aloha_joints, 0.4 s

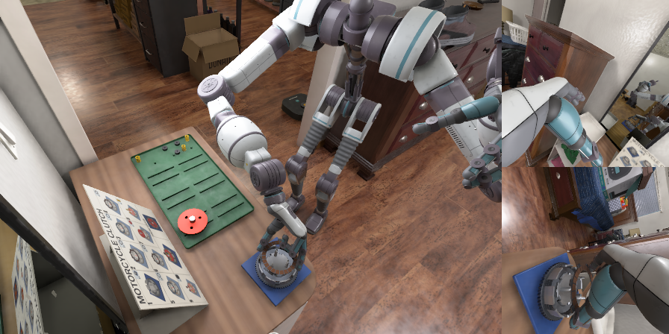R joints 87 18 -78 90 57 -42 -45, 758 215 99, 58 14 -80, -22 98 1, 72, tips 21 -6 153, 21 119 155, 8 55 82. L joints 47 56 24 138 52 -91 94, 598 408 557, 67 -50 -54, -64 -76 -9, 119, tips 21 13 152, 30 -130 154, 6 -130 154. Torso joints 449. Base. Camera 1135 362 899, -54 -41 -73, -64 76 5
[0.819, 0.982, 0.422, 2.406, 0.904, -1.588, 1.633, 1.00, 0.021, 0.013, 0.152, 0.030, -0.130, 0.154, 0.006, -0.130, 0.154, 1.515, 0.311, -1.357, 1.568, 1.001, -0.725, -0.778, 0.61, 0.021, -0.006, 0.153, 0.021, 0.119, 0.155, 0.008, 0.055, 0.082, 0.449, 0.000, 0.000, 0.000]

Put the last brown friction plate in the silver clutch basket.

[0.819, 0.982, 0.422, 2.407, 0.905, -1.588, 1.634, 1.00, 0.021, 0.013, 0.152, 0.030, -0.130, 0.154, 0.006, -0.130, 0.154, 1.487, 0.306, -1.367, 1.542, 0.989, -0.695, -0.797, 0.48, 0.021, -0.001, 0.155, 0.021, 0.115, 0.156, 0.008, 0.054, 0.083, 0.449, 0.000, 0.000, 0.000]
